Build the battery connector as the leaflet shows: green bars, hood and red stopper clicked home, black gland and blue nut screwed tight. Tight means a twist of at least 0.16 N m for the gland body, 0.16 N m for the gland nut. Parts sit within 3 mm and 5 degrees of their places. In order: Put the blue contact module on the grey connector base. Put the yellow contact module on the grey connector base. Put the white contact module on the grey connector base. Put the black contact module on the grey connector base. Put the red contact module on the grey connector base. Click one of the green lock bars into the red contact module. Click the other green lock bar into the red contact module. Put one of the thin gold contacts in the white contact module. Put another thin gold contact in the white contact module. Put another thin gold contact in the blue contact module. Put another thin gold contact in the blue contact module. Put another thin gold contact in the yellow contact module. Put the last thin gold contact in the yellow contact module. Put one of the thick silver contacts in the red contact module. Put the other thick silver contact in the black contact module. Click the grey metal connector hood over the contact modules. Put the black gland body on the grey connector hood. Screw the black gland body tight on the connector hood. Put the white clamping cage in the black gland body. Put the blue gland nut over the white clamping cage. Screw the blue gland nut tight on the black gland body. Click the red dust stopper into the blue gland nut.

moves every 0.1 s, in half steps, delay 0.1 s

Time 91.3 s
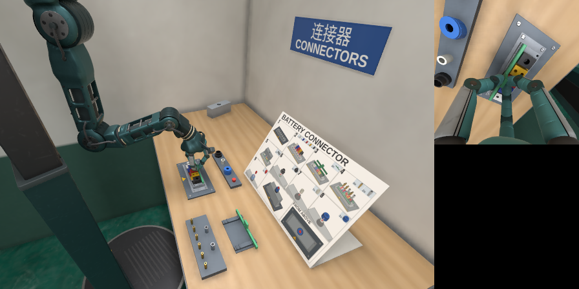C535 R476646419502600500406502467001t500487652i506503651m494503651e394601408

hold
R500502500
R500506500
R500510500
R502514499
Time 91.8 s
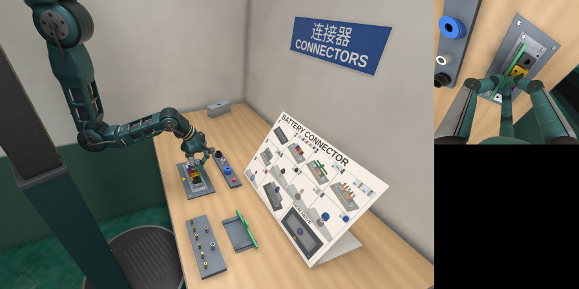C535 R476646419502600500406502467001t500487652i506503651m494503651e394601408

R502520499
R502522499t500527483
R502524499
R502526499m529483474
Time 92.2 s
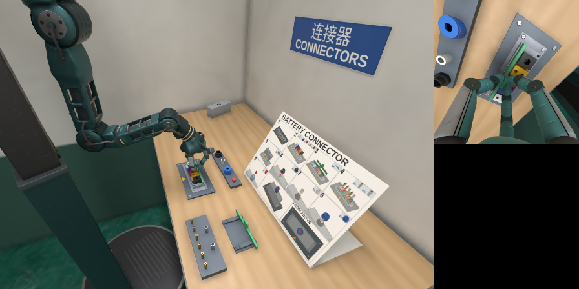C535 R476647419503600500406503466001t500487652i505503650m495503651e393601408

hold
R502518499
R502510499
R502504499
R502500499
hold
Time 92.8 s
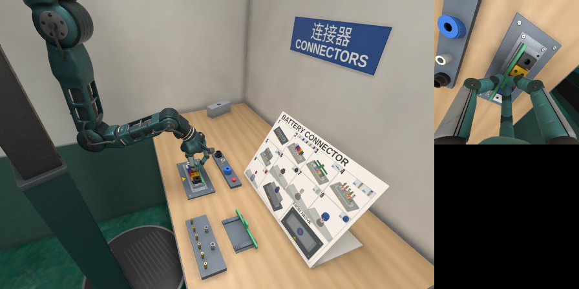C535 R476647419502600500406502466001t500487652i505503650m495503651e393601408

R502500499
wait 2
R502498499t500514493i484491489m516491489
R502494499t500499500i499500500m501500500
Ri501500500m499500500
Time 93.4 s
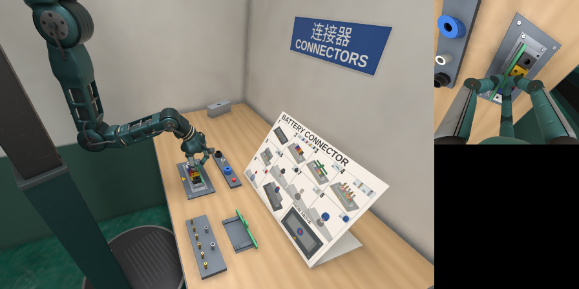C535 R476647419502600500406502467001t500486652i506503651m494503651e394601408

Rt500499499i501501499m499501499
Rt500499499i501501499m499501499
Rt500498499i502501499m499501499
Rt500493500i509505501m491505500
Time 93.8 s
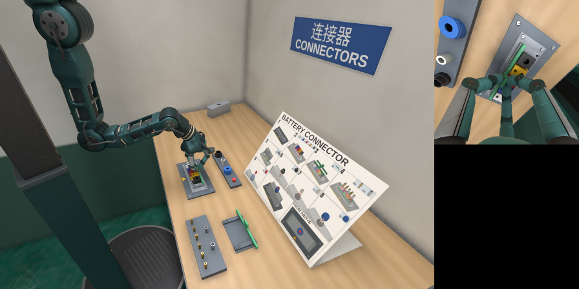C535 R476646419502600500406502467007t500484652i508505651m492505652e394601408

Ri511507501m489507500
Rt500497501i511506502m488507501
R500496500t500501500i504503501m495503501
R498488501m500500501
